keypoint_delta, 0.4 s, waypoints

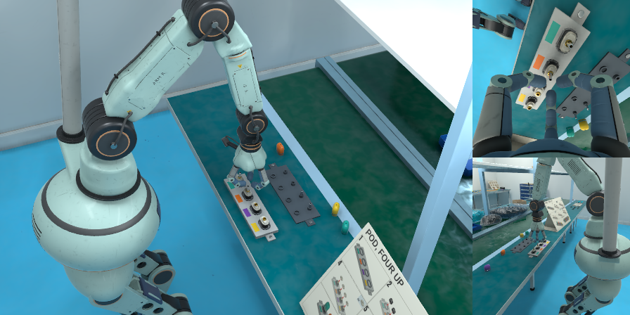R 54 1284 1247, 0 100 0, 94 0 35, 19, tips 0 -17 133, 15 9 133, -15 9 132. Base. Camera 1348, 1 69 73, 100 -1 0

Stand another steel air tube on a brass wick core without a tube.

R651517505495500499504500502t500500500i500500500m500500500 B500500500
